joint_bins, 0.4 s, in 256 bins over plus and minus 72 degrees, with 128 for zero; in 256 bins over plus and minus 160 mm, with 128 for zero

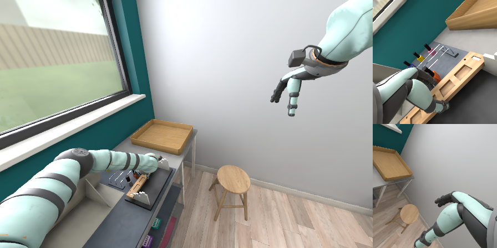R joints 118 73 -75 99 -120 103 -158, 495 -200 558, 0 0 -100, 100 0 0, 81, tips 13 -10 103, 18 89 104, 3 90 105. L joints 75 47 -105 72 84 -83 161, 549 348 59, 7 -2 -100, -21 -98 1, 36, tips 15 -12 105, 17 -61 106, 3 -61 104. Torso joints 302. Base. Head 9 27. Camera 121 15 696, 85 14 -51, 16 -99 -1

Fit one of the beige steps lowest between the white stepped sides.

128 128 128 128 128 128 128 255 128 128 128 128 128 128 128 128 128 128 128 128 127 128 128 127 126 128 138 129 128 122 128 128 122 129 128 128 128 128 128 128
